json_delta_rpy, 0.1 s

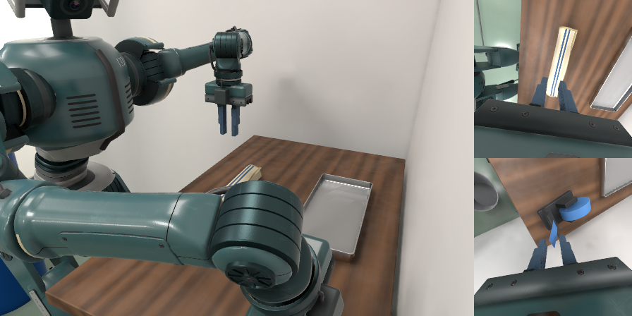R 652 -242 127, 13 45 -88, 8 88 46, 26. L 312 217 177, 1 0 -100, 100 0 1, 23. Base. Camera 702 -530 460, -41 82 -39, 90 44 0

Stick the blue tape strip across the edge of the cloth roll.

{"right": {"grip": 0.00}}
